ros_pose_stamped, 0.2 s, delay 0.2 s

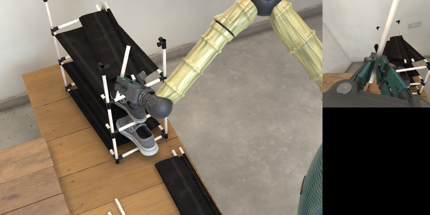R 897 -131 652, 83 -46 -30, -55 -65 -52, 13. Camera 288 923 1872, 26 -61 -75, -93 -37 -2
pose: {position: {x: 0.8966, y: -0.1312, z: 0.6521}, orientation: {x: -0.689, y: 0.417, z: -0.592, w: 0.022}}
gripper: {position: 0.0130}

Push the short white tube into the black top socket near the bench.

pose: {position: {x: 0.9187, y: -0.1453, z: 0.6826}, orientation: {x: -0.700, y: 0.299, z: -0.645, w: -0.057}}
gripper: {position: 0.0000}
